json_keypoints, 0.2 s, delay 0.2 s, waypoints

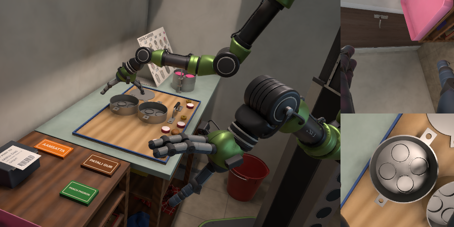R 606 -497 91, 8 -31 -95, -98 -18 -2, 126, tips 0 -95 132, 12 95 133, -12 96 133. L 565 317 324, 92 18 -34, -33 -6 -94, 126, tips 0 75 145, 12 -74 147, -12 -74 147. Base. Camera 672 670 663, -22 -84 -49, -97 19 12
{"right": {"points": [596.1, -459.9, 205.0, 677.8, -484.1, 93.2, 534.1, -510.6, 89.6], "thumb": [0.0, -95.2, 131.9], "index": [11.5, 95.2, 132.9], "middle": [-11.5, 95.6, 132.8]}, "left": {"points": [454.4, 294.7, 364.6, 541.0, 312.2, 255.5, 589.3, 321.5, 393.0], "thumb": [0.0, 75.2, 145.4], "index": [11.5, -74.1, 146.5], "middle": [-11.5, -74.1, 146.5]}, "base": [0.0, 0.0, 0.000]}

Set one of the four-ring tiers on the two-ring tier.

{"right": {"points": [596.7, -460.7, 192.6, 678.4, -484.9, 80.8, 534.7, -511.4, 77.1], "thumb": [0.0, -96.6, 130.9], "index": [11.5, 95.9, 132.3], "middle": [-11.5, 95.9, 132.4]}, "left": {"points": [454.1, 294.3, 364.9, 540.7, 311.8, 255.7, 589.0, 321.2, 393.3]}, "base": [-0.1, -0.1, 0.000]}
